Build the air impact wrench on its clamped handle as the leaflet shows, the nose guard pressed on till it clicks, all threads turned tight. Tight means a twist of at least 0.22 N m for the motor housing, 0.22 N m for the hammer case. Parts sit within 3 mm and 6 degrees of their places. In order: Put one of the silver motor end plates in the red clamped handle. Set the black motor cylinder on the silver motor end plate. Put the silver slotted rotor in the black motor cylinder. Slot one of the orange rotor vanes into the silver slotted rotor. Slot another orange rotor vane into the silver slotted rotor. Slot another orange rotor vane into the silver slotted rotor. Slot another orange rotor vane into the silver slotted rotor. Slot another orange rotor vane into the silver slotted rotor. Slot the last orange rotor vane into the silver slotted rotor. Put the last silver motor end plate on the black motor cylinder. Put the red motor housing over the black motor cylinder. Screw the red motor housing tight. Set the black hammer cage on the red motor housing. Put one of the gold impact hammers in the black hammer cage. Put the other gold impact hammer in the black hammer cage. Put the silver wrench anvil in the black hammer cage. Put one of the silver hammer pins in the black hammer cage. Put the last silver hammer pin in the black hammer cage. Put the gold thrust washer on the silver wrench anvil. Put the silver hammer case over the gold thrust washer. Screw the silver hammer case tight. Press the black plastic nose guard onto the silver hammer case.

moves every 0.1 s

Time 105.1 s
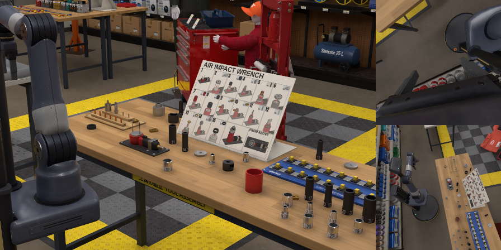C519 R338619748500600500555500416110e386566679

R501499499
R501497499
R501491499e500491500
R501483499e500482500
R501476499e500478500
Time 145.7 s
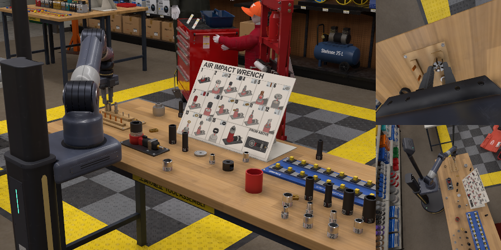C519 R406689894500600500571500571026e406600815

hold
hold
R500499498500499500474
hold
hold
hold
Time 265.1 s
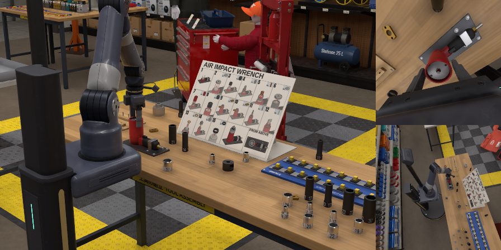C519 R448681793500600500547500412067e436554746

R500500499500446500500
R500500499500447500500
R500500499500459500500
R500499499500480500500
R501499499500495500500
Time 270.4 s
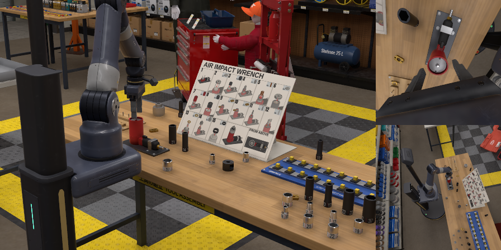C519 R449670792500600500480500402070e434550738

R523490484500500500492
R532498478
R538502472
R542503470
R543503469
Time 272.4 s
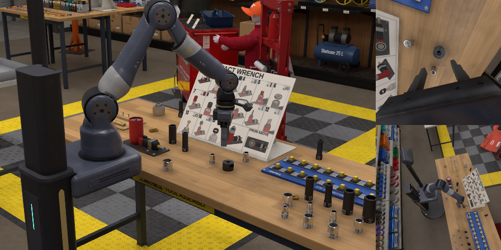C519 R535679730500600500480500402062e476560716

R510532493
R504531497
R501524499
R499512500
R499503500
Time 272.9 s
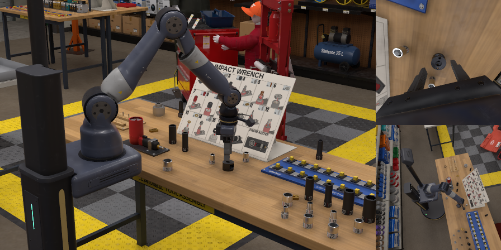C519 R536691729500600500480500402062e485567717

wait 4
R499499500
hold
R499500500
R499500500
hold
R499499500500502500500
R500501499500508500500
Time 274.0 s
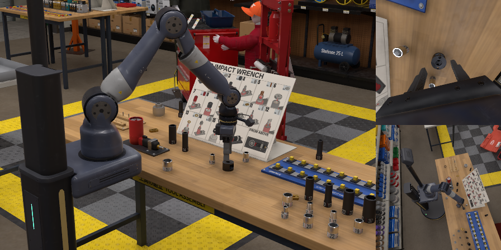C519 R536691729500600500477500403062e485567717

R501503498500515500500
R501505498500525500500
R501506499500531500500
R500509499500526500500
R500512498500517500500
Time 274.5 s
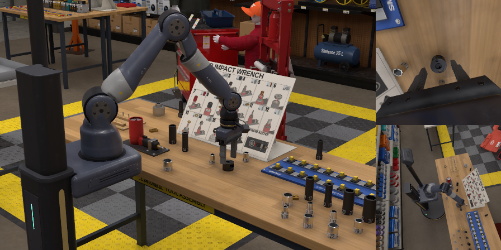C519 R537695729500600500438500422062e488569717

R500515499500508500500
R500514500500503500460
R499508500500500500460
R499502499501499499460
R499500499501500499460
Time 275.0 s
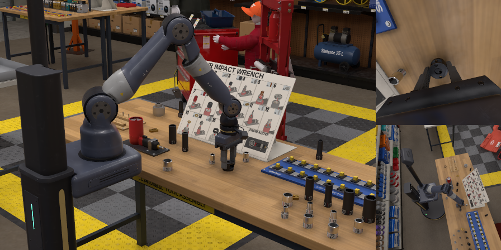C519 R537700728500600500434500425042e491572718

R499499500500500500460
R500499500500500500490
R500499500500500500490
R499499499500500500490
hold
hold
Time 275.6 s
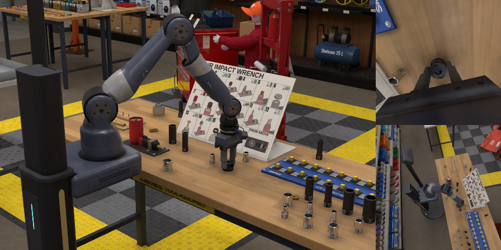C519 R537700728500600500434500425042e491572718

R500499500
hold
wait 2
R499488500
R499475500
R500461499
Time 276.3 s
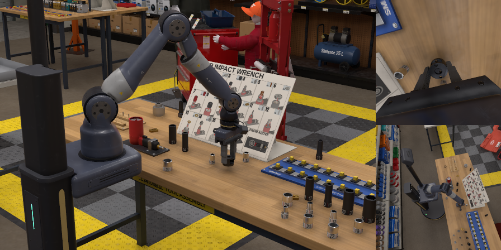C519 R537693729500600500434500425042e488569717

R499453499
R497452502
R493457505
R483467511
R474477517
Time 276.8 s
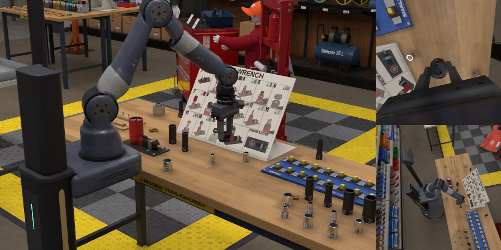C519 R532671732500600500434500425042e473557716

R466486523500501500500
R461492528
R457495530500501500500
R456496530
R456496530500502501500
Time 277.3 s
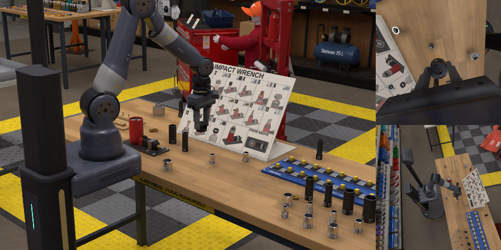C519 R510668748501600500433500426042e458551720

R455496531
R455496531501502500500
R456496531501502500500
R456496531
R456497531500502501500
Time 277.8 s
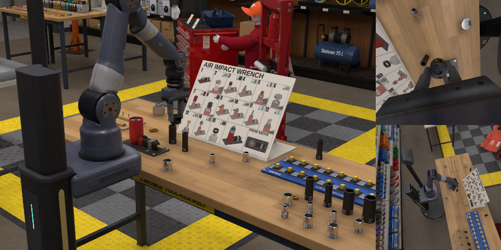C519 R486666765501600500430500428042e446548723

R456496531
R456496531501502500500
R455496531
R455496531501501501500
R458496530500501501500
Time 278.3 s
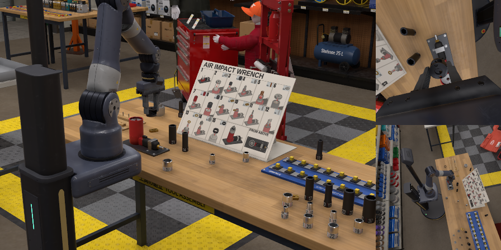C519 R462665782501600500428500430042e437547728

R460497529500501501500
R467500525
R474504518
R484511511501501500500
R493516505
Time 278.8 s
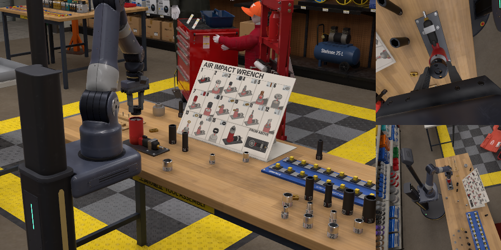C519 R448668793501600500427500431042e433549735

R498511502
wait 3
R500499499
hold
R500500499
R501502499
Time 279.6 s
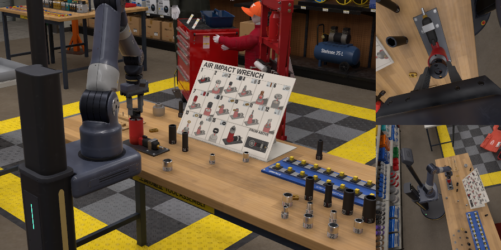C519 R447670793500600500427500431042e434550737

R501503499
R501503499
R501503499
R500504499
R500504499
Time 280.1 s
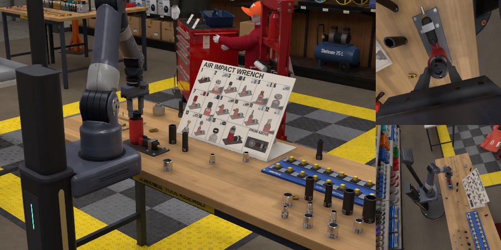C519 R448673793500600500427500431042e434551739

R500503499
R500502500
hold
hold
hold
R500500499500500500513
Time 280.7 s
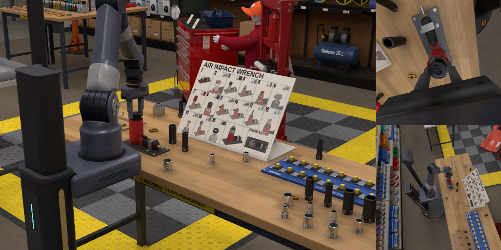C519 R448674793500600500427500431042e434551740

hold
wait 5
R501499499
hold
R501500499
hold
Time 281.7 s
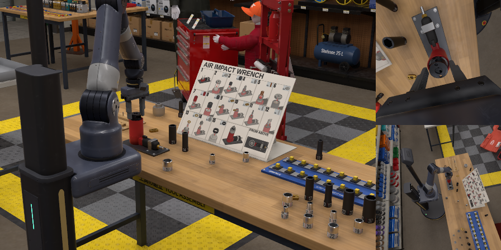C519 R448674793500600500427500431055e434551740

hold
hold
R501489499
R501478498
R505474494
R511478489500499501500
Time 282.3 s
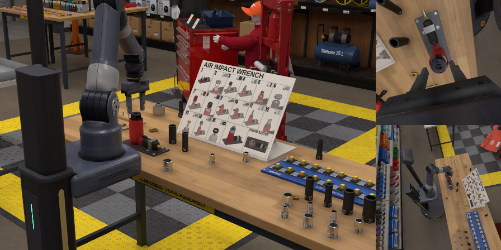C519 R449666792501600500427501431055e433549734

R519486483
R526496477500498500479
R533501471500497500500
R539503466500496500500
R542503464500496499500
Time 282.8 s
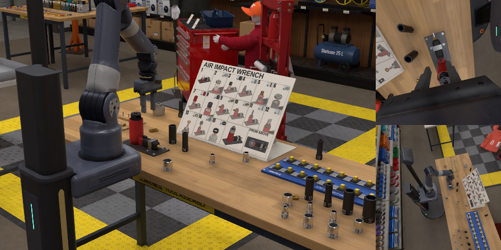C519 R464664779499600501431500428035e436546725

R541503464499495499500
R541503464499494500500
R542503464500494500500
R542504464500494499500
R542504464499493499500
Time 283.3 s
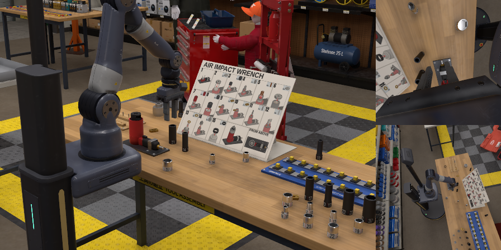C519 R483665762499600501437500422034e443546720

R542504463499493499500
R541503464500493499500
R542503464500492499500
R542504464499492500500
R542504464499492500500
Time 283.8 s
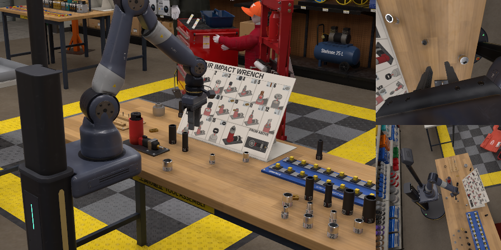C519 R506667742500600501449500414034e455549716

R541504464500492499500
R542504464500492499500
R542504464499492499500
R542504464499492499500
R541504464499492500500
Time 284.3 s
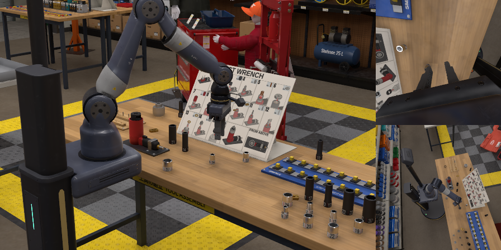C519 R528670722500600501462500407034e469554710

R541504465500493500500
R541504465500493499500
R540503465499493499500
R540503464499493499500
R540504464500493500500
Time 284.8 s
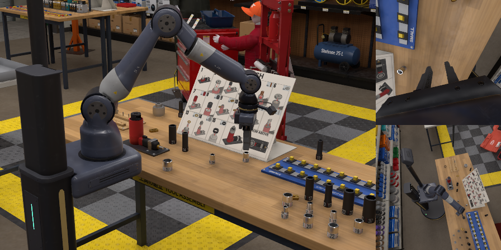C519 R550671702500600500476500403034e484564702

R540504465500494500500
R541504465500495499500
R541503464500495499500
R540503465499495499500
R539504466499495499500
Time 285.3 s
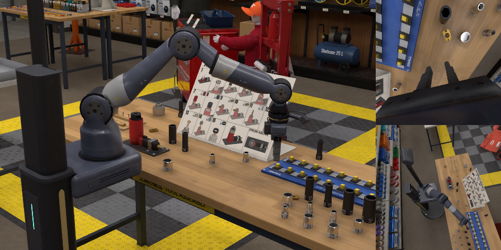C519 R575674681500600500487500401034e499581692

R535506469
R530509473500498500500
R523518480
R516528487500499499500
R508536493
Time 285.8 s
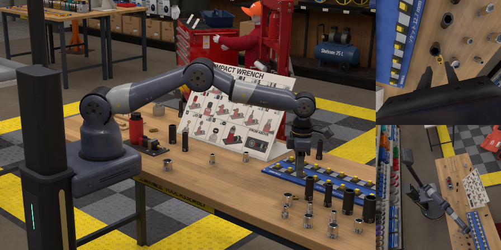C519 R589682668499600501492501400034e509605685

R502539498
R499534500
R499524501
R499513501
hold
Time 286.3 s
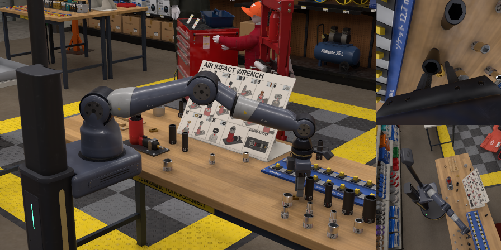C519 R590698667500600500492500400034e512614684

hold
hold
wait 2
R498498501
hold
hold
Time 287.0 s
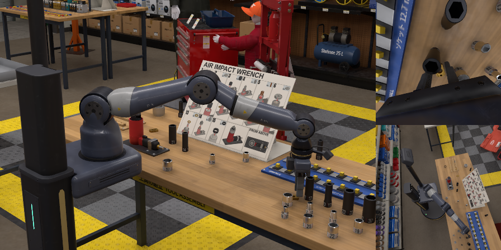C519 R590698667500600500492500400034e512613684

hold
R499500500
R499502501
R499504501
R499505501
R500505500
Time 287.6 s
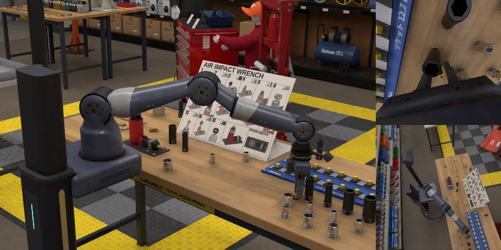C519 R590700667500600500492500400034e512614684

R500505501
R499505501500499500500
R499504501
R499504500
R499505500
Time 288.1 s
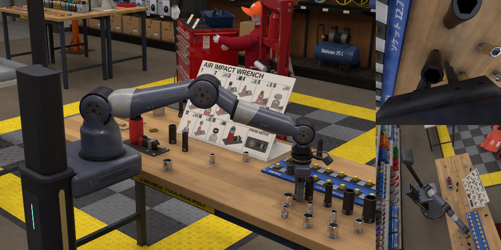C519 R590703668500600500493500400034e512616684

R499505500
R499499500
hold
hold
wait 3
R499499500500500500467
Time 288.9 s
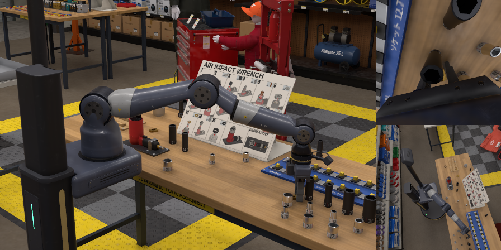C519 R590703668500600500493500400033e512616684

hold
hold
hold
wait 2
R499488500
R499474500
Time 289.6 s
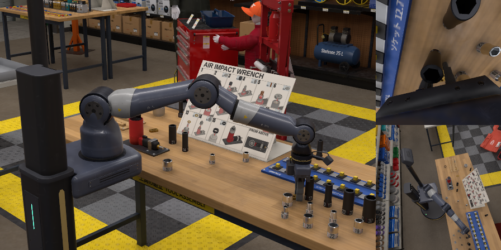C519 R590701668500600500492500400025e512615684

R499459500
R498452501499500500500
R496451503
R492456506
R483465513500497500500
